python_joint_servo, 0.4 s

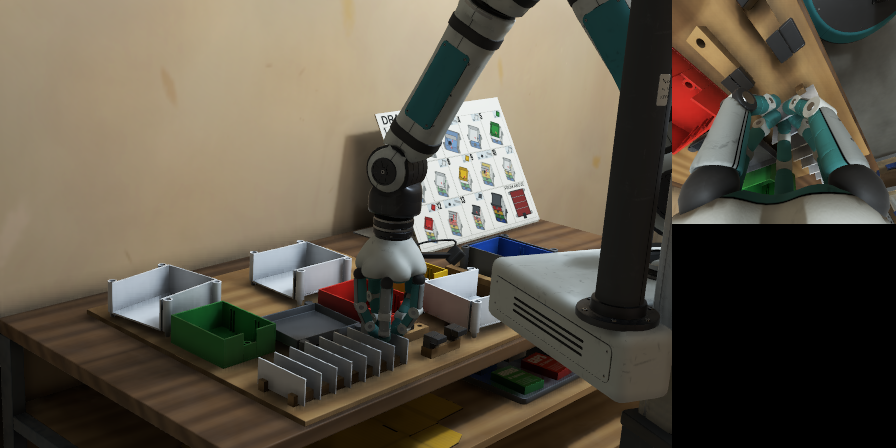R joints -35 27 125 0 27 -79, 402 241 855, 0 0 -100, -40 92 0, 15, tips 0 -20 147, 11 -4 146, 7 11 148, -7 11 149, -11 -4 147. Torso joints 685. Base. Camera -932 890 1447, 89 -37 -28, -37 -93 5
arm.servo_j([-0.610, 0.474, 2.189, 0.005, 0.479, -1.372])
arm.gripper.move(0.015)
arm.move_thumb(0.000, -0.020, 0.147)
arm.move_index(0.011, -0.004, 0.146)
arm.move_middle(0.007, 0.011, 0.148)
arm.move_ring(-0.007, 0.011, 0.149)
arm.move_little(-0.011, -0.004, 0.147)
torso.move(0.685)
base.move(0.000, 0.000, 0.000)

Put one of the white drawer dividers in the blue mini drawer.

arm.servo_j([-0.598, 0.299, 2.198, 0.007, 0.641, -1.354])
arm.gripper.move(0.000)
arm.move_index(0.008, 0.002, 0.143)
arm.move_middle(0.003, 0.005, 0.145)
arm.move_ring(-0.005, 0.006, 0.147)
arm.move_little(-0.009, 0.001, 0.144)
